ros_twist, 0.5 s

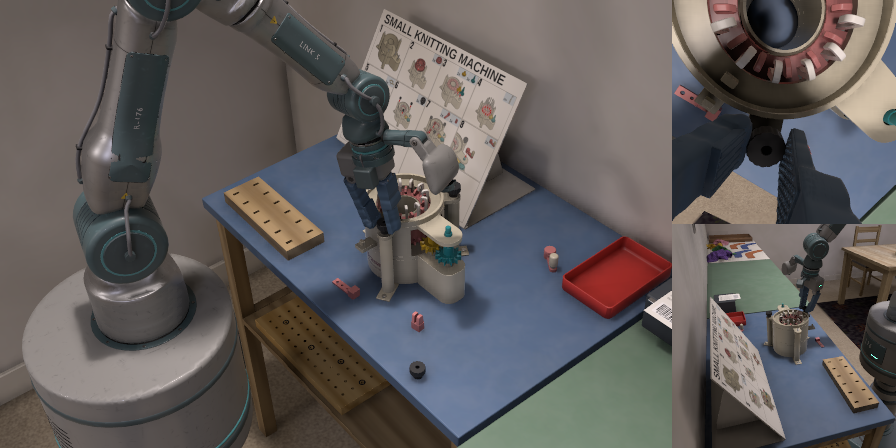R 440 -144 163, 7 -17 -98, 39 -90 18, 24. Base. Camera -309 -1098 1160, 43 64 -63, 79 -61 -8

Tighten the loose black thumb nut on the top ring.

twist: {linear: {x: -0.004, y: -0.003, z: 0.000}, angular: {x: 0.01, y: 0.01, z: -0.37}}
gripper: {position: 0.035}
cmd_vel: {linear: {x: 0.000, y: 0.000}, angular: {z: 0.000}}
